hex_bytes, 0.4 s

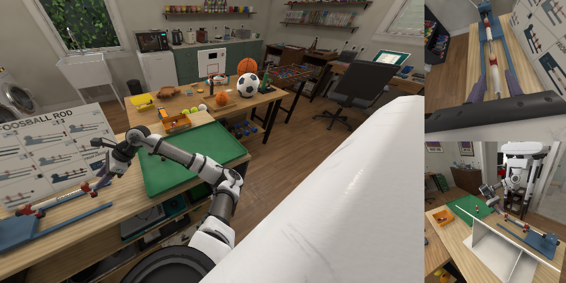R -409 455 284, -70 60 -39, -49 0 87, 41. Base. Camera 557, 0 68 73, 100 0 0

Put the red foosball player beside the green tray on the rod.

73A8324656DF7FD8D59F9800800800
